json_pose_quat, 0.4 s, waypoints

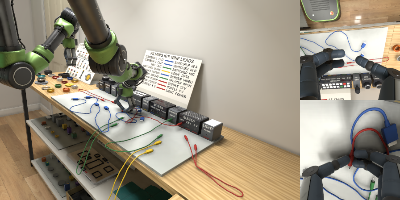R 558 151 14, 0 0 -100, 25 -97 0, 5, tips 0 -9 128, 12 16 130, -12 11 130. L 371 370 230, 0 0 -100, 18 98 0, 20, tips 0 19 130, 12 -18 131, -12 -18 131. Base. Camera -97 -672 447, 68 66 -33, 71 -70 7
{"right": {"position": [0.558, 0.151, 0.014], "rotation": [0.000, 0.992, 0.126, -0.002], "gripper": 0.005, "thumb": [0.000, -0.009, 0.128], "index": [0.012, 0.016, 0.130], "middle": [-0.012, 0.011, 0.130]}, "left": {"position": [0.371, 0.370, 0.230], "rotation": [0.002, -0.089, -0.996, 0.000], "gripper": 0.020, "thumb": [0.000, 0.019, 0.130], "index": [0.012, -0.018, 0.131], "middle": [-0.012, -0.018, 0.131]}, "base": [0.000, 0.000, 0.000]}

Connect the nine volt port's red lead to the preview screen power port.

{"right": {"position": [0.557, 0.152, 0.032], "rotation": [0.000, 0.992, 0.127, -0.002], "gripper": 0.000, "thumb": [0.000, -0.005, 0.127], "index": [0.012, 0.013, 0.129], "middle": [-0.012, 0.008, 0.129]}, "left": {"position": [0.371, 0.371, 0.229], "gripper": 0.021, "thumb": [0.000, 0.020, 0.129], "index": [0.012, -0.018, 0.130], "middle": [-0.012, -0.018, 0.130]}}
